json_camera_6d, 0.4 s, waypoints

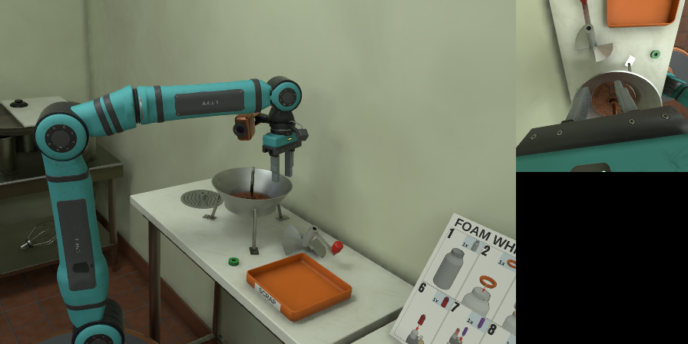R 66 7 1393, 1 94 34, -67 26 -69, 45. Camera 725, 7 -93 -37
{"arm": {"position": [0.066, 0.007, 1.393], "rotation": [0.738, 0.221, -0.637, -0.674, 0.259, -0.692], "gripper": 0.045}}

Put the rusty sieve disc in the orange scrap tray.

{"arm": {"position": [0.001, -0.037, 1.430], "rotation": [0.716, -0.051, -0.697, -0.670, 0.234, -0.705], "gripper": 0.045}}
